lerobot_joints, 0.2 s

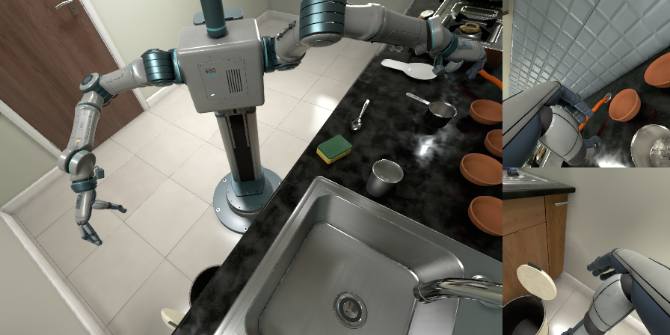R joints 131 112 43 115 54 52 -145, 493 -416 857, 20 39 -90, 89 -45 0, 93, tips 15 -10 122, 21 104 119, 4 105 123, -13 106 119, -29 101 98. L joints 130 1 -84 115 -73 21 97, 227 728 1053, -13 40 -91, -17 -91 -38, 30, tips 15 -25 122, 23 -70 123, 6 -70 123, -9 -31 78, -18 -32 70. Torso joints 759. Camera 821 68 1534, -58 -2 -81, 9 99 -9
{"right_j1.pos": 131.0, "right_j2.pos": 111.7, "right_j3.pos": 42.8, "right_j4.pos": 115.1, "right_j5.pos": 53.9, "right_j6.pos": 52.1, "right_j7.pos": -145.5, "right_grip.pos": 100, "right_thumb_x.pos": 15.1, "right_thumb_y.pos": -10.5, "right_thumb_z.pos": 121.9, "right_index_x.pos": 21.4, "right_index_y.pos": 103.7, "right_index_z.pos": 119.0, "right_middle_x.pos": 4.2, "right_middle_y.pos": 105.4, "right_middle_z.pos": 122.7, "right_ring_x.pos": -12.7, "right_ring_y.pos": 105.5, "right_ring_z.pos": 119.3, "right_little_x.pos": -28.6, "right_little_y.pos": 101.4, "right_little_z.pos": 98.2, "left_j1.pos": 130.3, "left_j2.pos": 1.1, "left_j3.pos": -83.9, "left_j4.pos": 115.4, "left_j5.pos": -73.1, "left_j6.pos": 20.8, "left_j7.pos": 97.0, "left_grip.pos": 32, "left_thumb_x.pos": 14.9, "left_thumb_y.pos": -25.3, "left_thumb_z.pos": 122.0, "left_index_x.pos": 23.4, "left_index_y.pos": -70.4, "left_index_z.pos": 122.7, "left_middle_x.pos": 6.4, "left_middle_y.pos": -70.1, "left_middle_z.pos": 122.7, "left_ring_x.pos": -9.1, "left_ring_y.pos": -31.2, "left_ring_z.pos": 78.2, "left_little_x.pos": -18.5, "left_little_y.pos": -32.2, "left_little_z.pos": 70.1, "t1.pos": 759.2}

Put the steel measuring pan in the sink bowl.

{"right_j1.pos": 131.0, "right_j2.pos": 111.7, "right_j3.pos": 42.7, "right_j4.pos": 115.1, "right_j5.pos": 53.9, "right_j6.pos": 52.1, "right_j7.pos": -145.5, "right_grip.pos": 100, "right_thumb_x.pos": 15.1, "right_thumb_y.pos": -11.1, "right_thumb_z.pos": 121.6, "right_index_x.pos": 21.3, "right_index_y.pos": 103.7, "right_index_z.pos": 119.1, "right_middle_x.pos": 4.2, "right_middle_y.pos": 105.4, "right_middle_z.pos": 122.7, "right_ring_x.pos": -12.7, "right_ring_y.pos": 105.4, "right_ring_z.pos": 118.9, "right_little_x.pos": -28.8, "right_little_y.pos": 101.3, "right_little_z.pos": 98.7, "left_j1.pos": 128.3, "left_j2.pos": 1.4, "left_j3.pos": -83.8, "left_j4.pos": 114.0, "left_j5.pos": -87.0, "left_j6.pos": 28.4, "left_j7.pos": 111.5, "left_grip.pos": 33, "left_thumb_x.pos": 14.8, "left_thumb_y.pos": -25.4, "left_thumb_z.pos": 122.0, "left_index_x.pos": 23.3, "left_index_y.pos": -71.3, "left_index_z.pos": 123.0, "left_middle_x.pos": 6.4, "left_middle_y.pos": -69.9, "left_middle_z.pos": 122.6, "left_ring_x.pos": -9.2, "left_ring_y.pos": -31.1, "left_ring_z.pos": 77.6, "left_little_x.pos": -17.4, "left_little_y.pos": -32.8, "left_little_z.pos": 70.4, "t1.pos": 759.4}
